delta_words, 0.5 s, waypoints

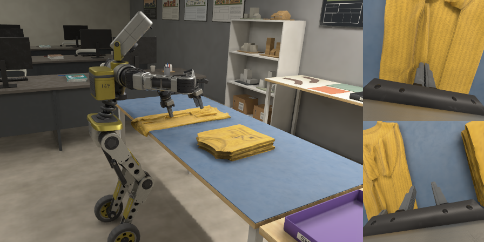R 123 505 1775, 33 93 18, 47 0 -88, 40. L -53 618 1923, 27 95 14, 47 0 -88, 2. Base. Camera 646, 1 32 95, 100 -3 0

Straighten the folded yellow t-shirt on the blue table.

L right 1 down 3 near 2 tipaway 0 open 20 B500500500
